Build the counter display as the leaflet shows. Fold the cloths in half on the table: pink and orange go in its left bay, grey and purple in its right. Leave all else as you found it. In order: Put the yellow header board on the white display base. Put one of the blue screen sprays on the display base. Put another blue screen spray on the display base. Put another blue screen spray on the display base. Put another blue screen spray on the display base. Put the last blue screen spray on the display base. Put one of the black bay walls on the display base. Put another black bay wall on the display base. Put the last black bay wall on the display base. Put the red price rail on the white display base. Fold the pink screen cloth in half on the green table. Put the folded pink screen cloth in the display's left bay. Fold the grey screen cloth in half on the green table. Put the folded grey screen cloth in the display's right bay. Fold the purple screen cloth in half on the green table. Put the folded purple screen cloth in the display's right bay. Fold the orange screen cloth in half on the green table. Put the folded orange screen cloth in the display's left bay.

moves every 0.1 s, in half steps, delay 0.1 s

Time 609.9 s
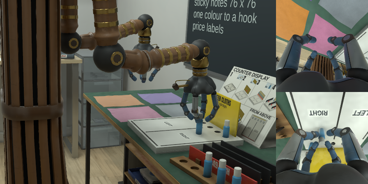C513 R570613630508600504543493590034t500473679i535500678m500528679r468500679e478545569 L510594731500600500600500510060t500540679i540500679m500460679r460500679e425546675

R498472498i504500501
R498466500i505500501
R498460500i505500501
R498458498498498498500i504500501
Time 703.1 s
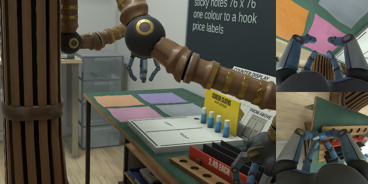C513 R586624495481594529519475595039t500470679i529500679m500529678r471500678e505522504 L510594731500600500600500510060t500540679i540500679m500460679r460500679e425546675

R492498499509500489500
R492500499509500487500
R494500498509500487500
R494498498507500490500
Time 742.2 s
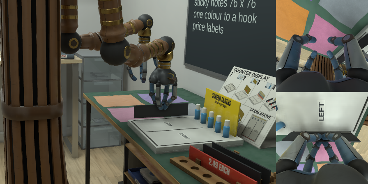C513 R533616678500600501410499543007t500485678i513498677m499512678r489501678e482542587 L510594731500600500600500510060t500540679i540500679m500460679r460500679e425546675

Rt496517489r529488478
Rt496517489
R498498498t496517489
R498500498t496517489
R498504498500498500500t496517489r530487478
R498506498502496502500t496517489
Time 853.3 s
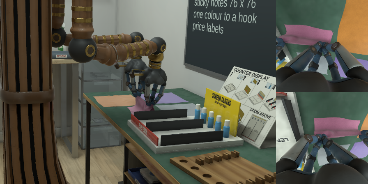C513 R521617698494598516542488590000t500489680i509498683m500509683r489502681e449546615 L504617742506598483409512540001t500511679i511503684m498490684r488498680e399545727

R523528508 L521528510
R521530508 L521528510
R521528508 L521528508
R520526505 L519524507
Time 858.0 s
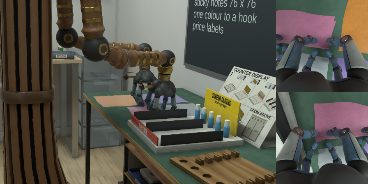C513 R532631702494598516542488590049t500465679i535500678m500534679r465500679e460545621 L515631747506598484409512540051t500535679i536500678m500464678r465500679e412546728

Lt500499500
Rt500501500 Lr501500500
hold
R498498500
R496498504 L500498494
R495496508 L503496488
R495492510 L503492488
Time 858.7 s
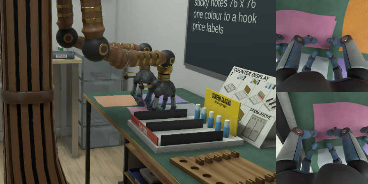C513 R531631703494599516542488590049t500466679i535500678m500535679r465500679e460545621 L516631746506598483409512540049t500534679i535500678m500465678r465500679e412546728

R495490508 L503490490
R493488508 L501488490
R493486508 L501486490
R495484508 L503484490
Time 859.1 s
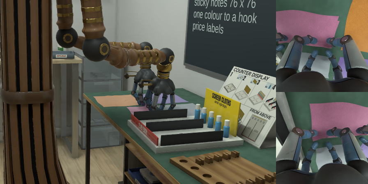C513 R531629705494599516542488590049t500466679i535500678m500535679r465500679e461545622 L516629744506598484409512540049t500534679i535500678m500465678r466500679e412546728

R495484508 L503482490
R495484508 L503482490
R496484506 L501486490
R496488506 L501488492
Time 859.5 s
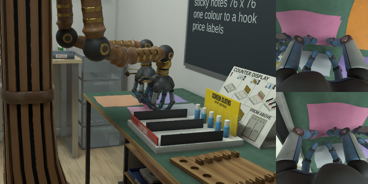C513 R530626707494599516542488590049t500466679i535500678m500535679r465500679e461545622 L517625742506598484409512540049t500534679i535500678m500465678r466500679e412546728

R496492504 L500492494
hold
hold
R500498500t500499500 Lt500502500i501500500m500499500r499500500
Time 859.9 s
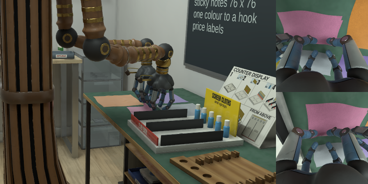C513 R530625708494599516542488590049t500466679i535500678m500535679r465500679e461545622 L518624741506598484409512540049t500534679i535500678m500465678r466500679e412546728

R504502504500500504500t500495500i505500500m500505500r495500500 L504502500500500502500t500505500i504500500m500495500r495500500
R507508511498500506500t500495500 L510506499498500506500
R505514510498500506500 L508512497497500508500
R502518506497500508500 L504518496497500508500
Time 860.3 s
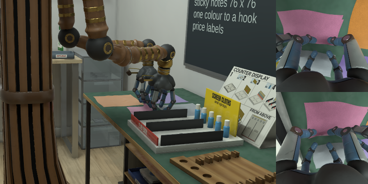C513 R531626710491598515542490590057t500461679i539500678m500539679r461500679e464544624 L519625741503598482409510540058t500539679i539500678m500461678r462500679e415545728

R500520502498500506500 L500520498
R498520500 L498520498500500502500
R496516498 L496518498
R498512498 L498512500500500500500
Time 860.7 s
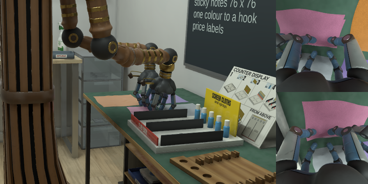C513 R531631710488598514542493590059t500461679i540500679m500540679r460500679e468543627 L519631741500598481409507540059t500539679i539500678m500460678r461500679e419545728

R498508498 L500508500
R500504500 L500506498
hold
hold
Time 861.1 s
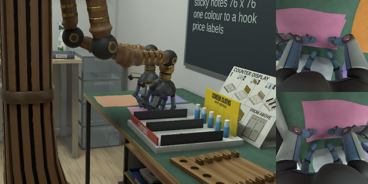C513 R531632710488598514542493590059t500461679i540500679m500540679r461499679e468543627 L519632741500598482409507540059t500539679i539500678m500460678r461500678e420545728

hold
R498502498t500505500i496500500m500495500r504501500 L498500500t500495500i496500500m500504500r504500500
R498502496 L496500502
R498502494t500505500i496500500m500495500r504501500 L496500504t500495500
R500500494t500505500i496500500m500495500r504500500 L498500504t500495500i496500500m500504500r504500500
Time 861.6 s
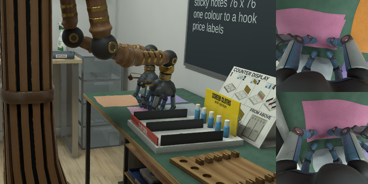C513 R531633710488598514542493590051t500465679i537500679m500536679r464501678e468543627 L519632741500598481409507540052t500535679i536500678m500463678r464500678e420545728

R500500494t500505500i496500500m500495500r503499501 L498500504t500496500m500504500
R500500494t500505500i496500500m500495500r503499501 Lt500496500i496500500m500504500r503500500
R500500494t500505500i496500500m500495500r504499501 L496500502t500496500i496500500m500504500r503500500
R498502494t500505500i496500500m500495500r504499500 L496500504t500496500i496500500m500504500r503500500
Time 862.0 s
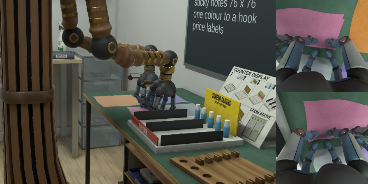C513 R531633709488598514542492590038t500472679i532500679m500529679r470501679e467544626 L519633742500598481409507540041t500529679i532500678m500468679r469500678e419545728

R498502494t500505500i496500500m500495500r504499500 Lt500496500i496500500m500504500r503500501
R500500494t500505500i495500500m500494500r504499500 L498500502t500496500i496500500m500504500r503500501
R500500494t500505500i495500500m500494500r503499501 L498500504t500496500i496500500m500504500r503500501
R500500496t500505500i495500500m500494500r504499501 L496500504t500495500i496500500m500504500r504501500
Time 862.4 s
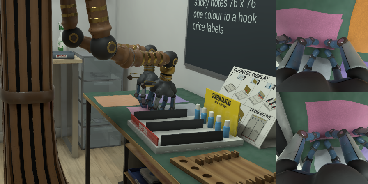C513 R532633708488598514542493590027t500477679i527500679m500524679r475500678e467544626 L518633743500598481409507540033t500525679i528500679m500472679r473499678e419545729

R500500496t500505500i495500500m500494500r504499501 L496500502t500495500i496500500m500505500r504501500
R498500494t500505500i495500500m500494500r504500500 L496500502t500495500i496500500m500505500r504501500
R498500494t500506500i495500500m500494500r505500500 L498500504t500495500i496500500m500505500r504500500
R500500494t500506500i495500500m500494499r505500500 L498500504t500495500i495500500m500505500r504500500
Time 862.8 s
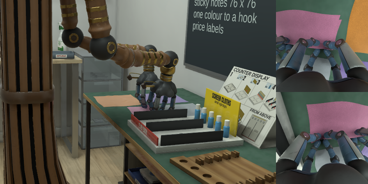C513 R532633707488598514542493590014t500484679i521500679m500517680r480500679e467544626 L518633744500598481409507540021t500518679i523500679m500477679r478500678e419545729

R500500496t500506500i495500500m500493499r505499500 L498500502t500495500i495500500m500505500r504500501
R500500496t500506500i494500500m500494500r505499500 L496500502t500495500i495500500m500505500r504500501
Rt500506499i494500500m500495500r505499500 Lt500495500i495500500m500505500r504500501
Rt500507499i494500500m500493501r505499500 L498498500t500495500i495500500m500505500r505501500
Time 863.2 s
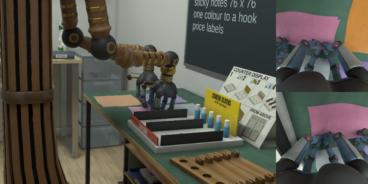C513 R532633706488598514542493590002t500490680i516500680m500511680r485501679e467544625 L518633745500598481409507540009t500512679i518500679m500483679r483499679e419545729

R498500498t500503498i493500499m500491500r501499499 Lt500495500i495500500m500506500r505501500
Ri491500498 Lt500494500i494500500m500506500r506501500
R498500500i489501499m501495497 L498498498t500496499i494500499m500507499r502501499
Rt500505498m501494497r504499499 Lt500498498i492500499m500509500
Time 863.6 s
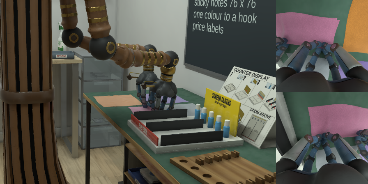C513 R532633706488598514542492590000t500489681i515498682m499509683r484501680e467544625 L518633745500598481409507540004t500510681i514500681m500486681r485498681e419545729

Rt500512494i483502489m501482490r515499492 Li490500500m500510500
Rt500519489i473502480m502470483r525499485 L500498500i489499500m501504497
Rt500524484i465502472m502461475r533498478 Lt500495498i488499497m501508496r504502498
Ri467502475m502461475r531498479 Lt500487493i481499486m502520488r514501492
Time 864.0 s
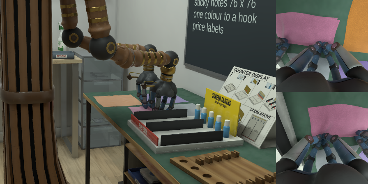C513 R532633706488598514542492590000t500491680i511499681m498509683r486502679e467544625 L518633745500598481409507540004t500511681i512501685m498488683r485499680e419545729

Lt500480488i471499478m502532481r525501485
Lt500476484i465498471m502539475r532502479
Ri469500477 Li465498473
Li465499474r530503480
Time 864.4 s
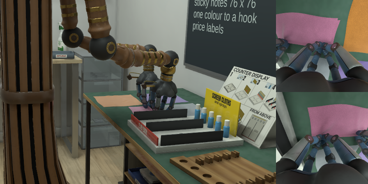C513 R532633706488598514542492590000t500491680i510500680m498509683r486502679e467544625 L518633745500598481409507540000t500509680i511501682m498490683r486497679e419545729

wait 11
R498496498 L498494500
R498490496 L498490500
R498484496 L496484500
R498478498 L496476498
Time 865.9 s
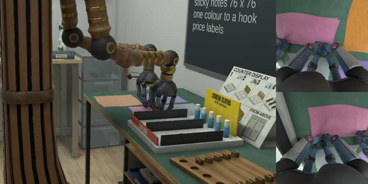C513 R532632706488598514542492590000t500491680i510501680m498509683r487502679e466544625 L518632745500598481409507540000t500509680i511501682m498490683r486497679e419545729

R496472498 L494472498
R494470496 L494470500
R496474496 L494474498
R496480496 L494480498
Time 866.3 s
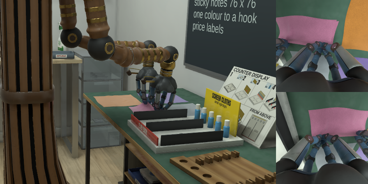C513 R531626706488598514542492590000t500491680i510501680m498509683r487502679e465544624 L517625745500598481409508540000t500509680i511501682m498490683r486497679e417545728

L496488500
R498496498 L498494500
hold
hold
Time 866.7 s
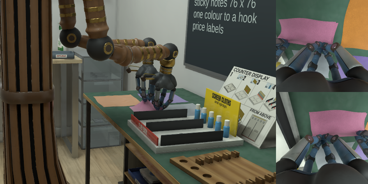C513 R531624706488598514542492590000t500491680i510501680m498509683r487502679e464544624 L516623744500598481409507540000t500509680i511501682m498490683r486497679e417545728

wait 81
Lm502537474
hold
hold
hold
hold
hold
hold
hold
hold
hold
hold
hold
hold
hold
hold
hold
hold
hold
hold
hold
hold
hold
hold
hold
hold
hold
hold
hold
hold
hold
hold
hold
hold
hold
hold
hold
hold
hold
hold
hold
hold
hold
hold
hold
hold
hold
hold
hold
hold
hold
hold
hold
hold
hold
hold
R496490496 L494490498
R490480493 L490480497
R485470491500500498500 L486468495502502498500
